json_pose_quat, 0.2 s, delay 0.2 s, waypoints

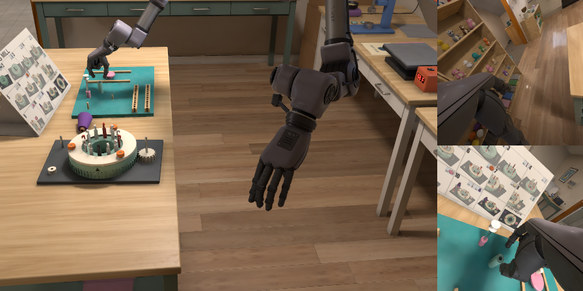R 170 -689 97, 0 0 -100, 43 -91 0, 19, tips 15 23 124, 22 69 125, 5 44 74, -11 40 66, -27 38 60. L 592 424 327, 0 0 -100, -100 0 0, 96, tips 15 12 123, 26 -105 124, 5 -106 125, -16 -106 122, -40 -102 103. Base. Camera 1295 816 947, -66 -51 -55, -62 78 3
{"right": {"position": [0.170, -0.689, 0.097], "rotation": [0.002, 0.976, 0.218, 0.000], "gripper": 0.019, "thumb": [0.015, 0.023, 0.124], "index": [0.022, 0.069, 0.125], "middle": [0.005, 0.044, 0.074], "ring": [-0.011, 0.040, 0.066], "little": [-0.027, 0.038, 0.060]}, "left": {"position": [0.592, 0.424, 0.327], "rotation": [0.000, 0.707, -0.707, 0.000], "gripper": 0.096, "thumb": [0.015, 0.012, 0.123], "index": [0.026, -0.105, 0.124], "middle": [0.005, -0.106, 0.125], "ring": [-0.016, -0.106, 0.122], "little": [-0.040, -0.102, 0.103]}, "base": [0.000, 0.000, 0.000]}

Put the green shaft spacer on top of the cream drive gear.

{"right": {"position": [0.172, -0.688, 0.068]}}
